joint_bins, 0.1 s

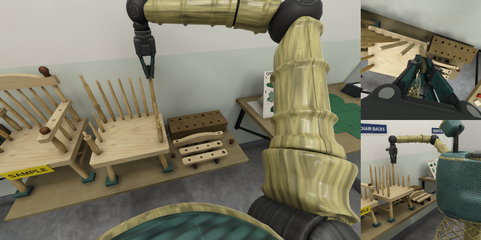R joints 127 37 68 95 118 89 -118, 751 -151 504, 1 0 -100, -17 -98 0, 11. Torso joints 545. Base. Head -24 43. Camera 123 -33 780, 67 -30 -68, -40 -92 0

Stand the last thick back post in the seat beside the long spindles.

127 128 127 129 127 126 128 0 128 128 128 128 128 128
